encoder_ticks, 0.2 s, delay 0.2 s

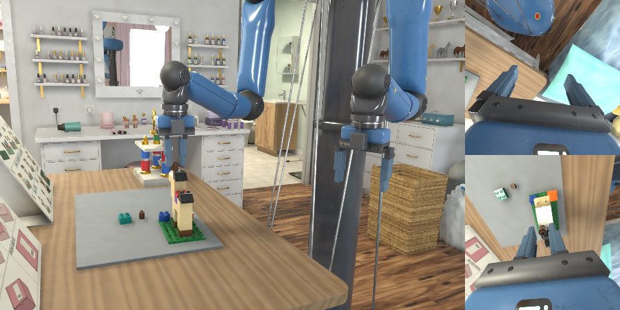R joints 1 -1 114 0 -113 -61, 418 -220 194, 0 0 -100, -86 50 0, 27. L joints 1 -29 137 0 -108 -1, 251 220 195, 0 0 -100, 0 100 0, 94. Torso joints 828. Base. Camera 1091 535 424, -75 -62 -20, -64 77 3
2056,2037,3341,2048,766,1359,27,2063,1718,3602,2048,823,2033,94,828,0,0,2048

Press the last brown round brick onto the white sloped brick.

2056,2046,3363,2048,735,1359,27,2063,1718,3602,2048,824,2033,94,828,0,0,2048
